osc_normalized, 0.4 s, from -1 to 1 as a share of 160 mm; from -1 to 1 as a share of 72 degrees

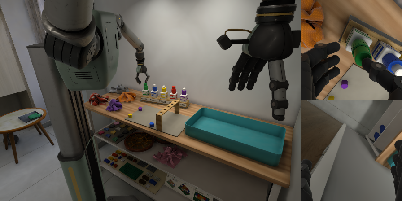R 515 -390 509, 0 1 -100, 0 100 1, 126, tips 0 -75 145, 23 74 147, 0 74 147, -23 74 147. L 197 758 180, 4 1 -100, 100 -7 4, 34, tips 0 25 142, 23 -27 147, 0 -27 147, -23 -26 146. Base. Camera 289 -753 670, -2 91 -41, 100 0 -5

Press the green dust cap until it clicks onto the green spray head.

[0.003, 0.022, 0.005, 0.000, 0.000, 0.000, -1.00, 0.000, 0.000, 0.000, 0.000, 0.000, 0.000, 0.000, 0.000, 0.000, 0.000, 0.000, 0.000, 0.017, 0.015, 0.171, -0.002, 0.000, 0.000, 0.33, 0.000, 0.020, 0.015, 0.000, 0.000, 0.000, 0.000, 0.000, 0.000, 0.000, 0.000, 0.000, 0.000, 0.000, 0.001]
